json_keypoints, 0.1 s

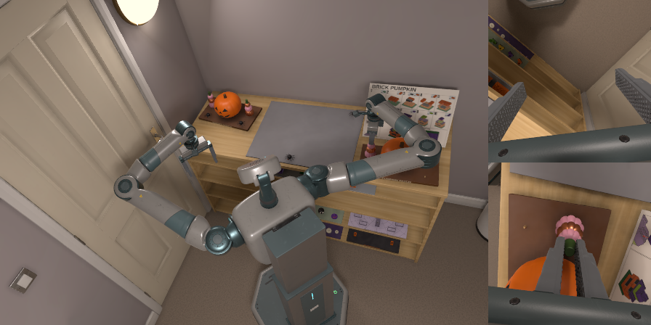R 236 -681 141, 0 0 -100, 68 -74 0, 15. L 507 127 293, 0 0 -100, 0 100 0, 128. Base. Camera -650 233 1581, 62 -17 -76, -47 -86 -20
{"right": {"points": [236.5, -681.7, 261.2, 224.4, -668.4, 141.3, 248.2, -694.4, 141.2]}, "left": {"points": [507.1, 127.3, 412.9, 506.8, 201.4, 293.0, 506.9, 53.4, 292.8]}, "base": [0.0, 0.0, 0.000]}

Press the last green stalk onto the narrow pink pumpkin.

{"right": {"points": [236.5, -682.0, 259.9, 229.8, -674.4, 140.0, 243.3, -689.2, 139.9]}, "left": {"points": [507.0, 127.3, 412.8, 506.8, 201.4, 292.9, 506.9, 53.4, 292.8]}, "base": [-0.2, -0.1, 0.000]}
